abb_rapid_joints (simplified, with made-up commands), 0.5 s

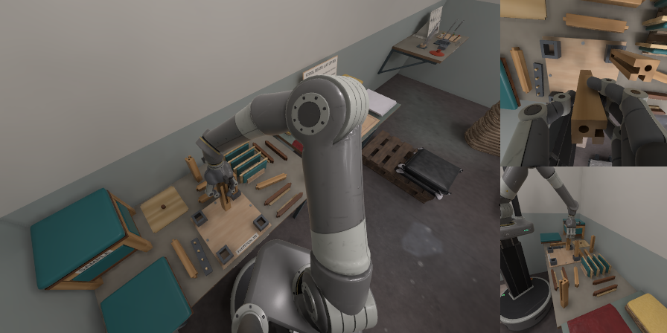R joints -28 36 35 109 -36 56 88, 317 419 252, -11 -4 -99, 86 -50 -8, 29, tips 0 -23 176, 30 14 175, 0 29 179, -30 14 175. Torso joints 863. Base. Head 19 55. Camera 9 180 962, 55 18 -82, 32 -95 0
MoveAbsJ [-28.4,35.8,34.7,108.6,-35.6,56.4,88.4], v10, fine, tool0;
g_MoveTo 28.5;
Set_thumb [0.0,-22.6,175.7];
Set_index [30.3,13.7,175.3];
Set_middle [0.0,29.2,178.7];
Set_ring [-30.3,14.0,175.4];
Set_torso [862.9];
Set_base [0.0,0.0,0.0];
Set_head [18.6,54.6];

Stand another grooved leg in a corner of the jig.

MoveAbsJ [-42.4,44.5,34.4,93.0,-37.5,64.9,95.4], v300, fine, tool0;
g_MoveTo 13.5;
Set_thumb [0.0,-11.9,172.2];
Set_index [30.3,13.4,175.3];
Set_middle [0.0,9.8,172.0];
Set_ring [-30.3,13.9,175.4];
Set_base [0.2,0.0,0.0];
